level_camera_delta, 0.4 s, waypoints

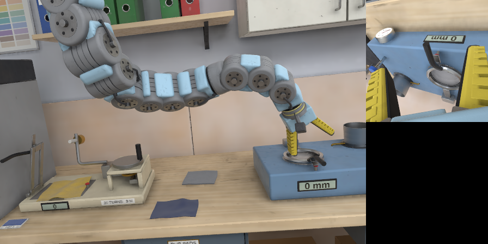R 362 287 849, 46 85 25, -88 46 6, 92. Base. Camera 517, -2 21 98, 99 11 0

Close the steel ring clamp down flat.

done
